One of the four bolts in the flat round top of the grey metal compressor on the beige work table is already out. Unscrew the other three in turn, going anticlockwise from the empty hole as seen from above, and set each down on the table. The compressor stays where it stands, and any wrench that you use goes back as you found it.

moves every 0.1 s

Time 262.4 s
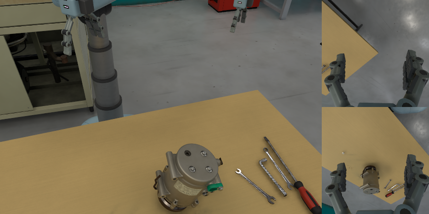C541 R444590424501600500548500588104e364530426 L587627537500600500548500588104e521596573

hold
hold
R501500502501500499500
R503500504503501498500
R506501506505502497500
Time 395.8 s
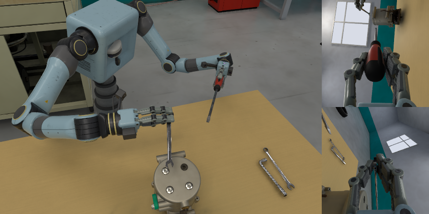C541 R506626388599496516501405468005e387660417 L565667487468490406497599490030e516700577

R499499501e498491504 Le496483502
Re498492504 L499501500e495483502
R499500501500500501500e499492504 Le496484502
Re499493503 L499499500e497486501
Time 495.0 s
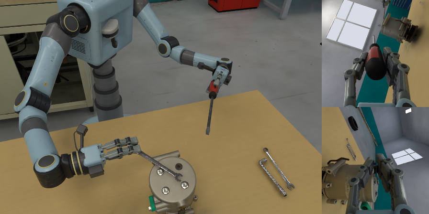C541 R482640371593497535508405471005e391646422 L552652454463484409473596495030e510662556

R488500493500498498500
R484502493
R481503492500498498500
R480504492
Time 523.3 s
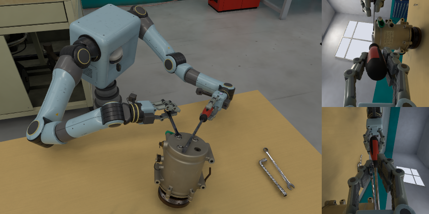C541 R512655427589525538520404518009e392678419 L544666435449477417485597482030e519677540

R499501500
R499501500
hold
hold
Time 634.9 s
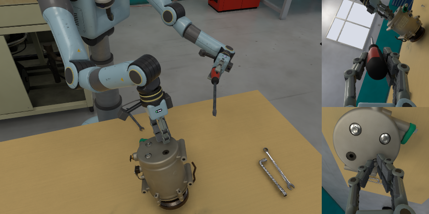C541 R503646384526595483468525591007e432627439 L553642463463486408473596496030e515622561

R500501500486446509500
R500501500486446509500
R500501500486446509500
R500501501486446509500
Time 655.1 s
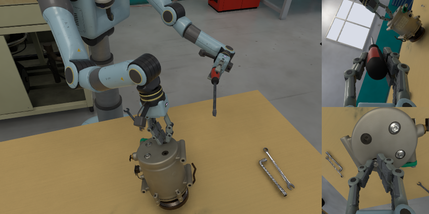C541 R503646384525595483406529520007e433627439 L553642463463486408473596496030e515622561

R500500501484440510500
R500500501485443510515
R500500501490462506500
R500499501496484503500
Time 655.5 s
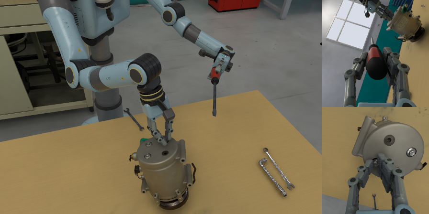C541 R503646384525595483416513448013e433627439 L553642463463486408473596496030e515622561

R499499500
R499500500501504499500
R499500500506523496500
R499500500512545492500
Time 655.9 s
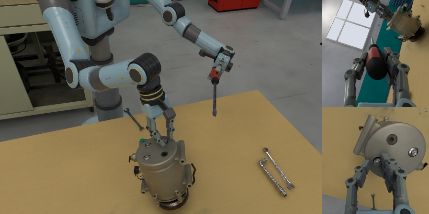C541 R503645384525595483412515455022e433627439 L553642463463486408473596496030e515622561

R500500500515558490500
R500499500516560490500
R500499500516560490500
R499499500516561490500
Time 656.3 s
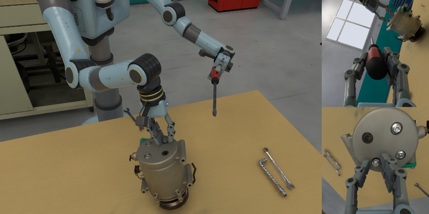C541 R503645384525595484412530536022e433626439 L553642463463486408473596496030e515622561

R499500500515561490500
R499499500515561490500
R499499500515561490500
R499499500516561490500
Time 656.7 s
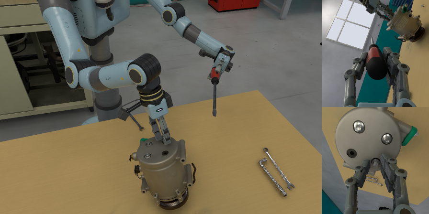C541 R503646384525595483474524594022e433627439 L553642463463486408473596496030e515622561

R499500500516560490500
R499499501516560490500
R499499501515561490500
R499499501515561490500
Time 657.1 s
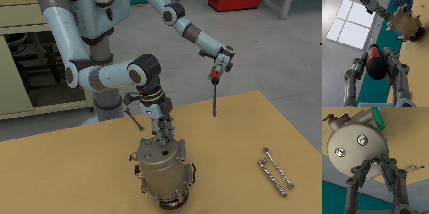C541 R502645384525595483554500584022e433627439 L553642463463486408473596496030e515622561

R499500501515561489500
R499500501516561489500
R499500501516561490500
R500499501516560490500
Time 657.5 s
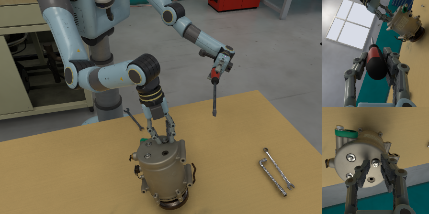C541 R502646384525595483595479525022e432627439 L553642463463486408473596496030e515622561

R500499501515560490500
R500499501515560489500
R500499501516561490500
R500499501516561490500
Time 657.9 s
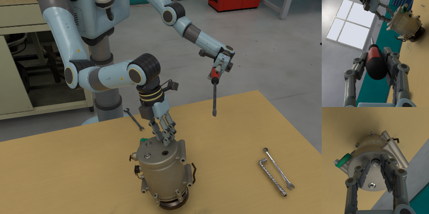C541 R502646384525595483570470435022e432627439 L553642463463486408473596496030e515622561

R500499501516561490500
R500500501514557490500
R499499500509537493500
R499499500504516497500
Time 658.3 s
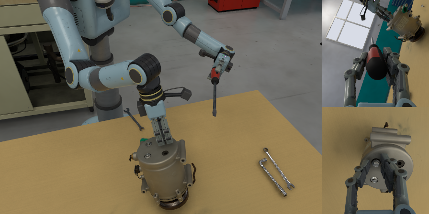C541 R503646384525595483507481402022e432627439 L553642463463486408473596496030e515622561

hold
hold
R500499501500499500484
hold
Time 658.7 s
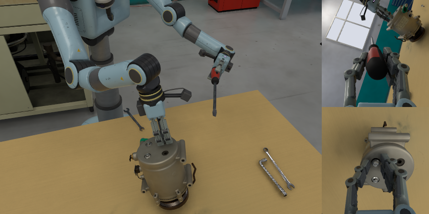C541 R503646384525595484501483402020e432627439 L553642463463486408473596496030e515622561

hold
hold
hold
hold
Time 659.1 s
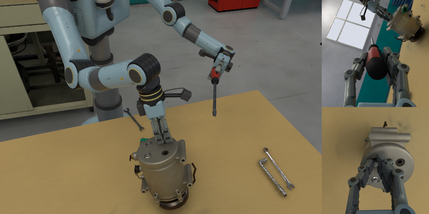C541 R503646384525595484502483401007e432627439 L553642463463486408473596496030e515622561

R500499500499497501500
R500500500494477504497
R500500500488455507500
R500500500485442509500
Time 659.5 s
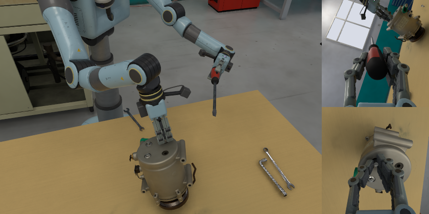C541 R502646384525595484531476408007e432627439 L553642463463486408473596496030e515622561

R500500500484440510500
R500499500484439510500
R500499500484439510500
R500499499484439510500
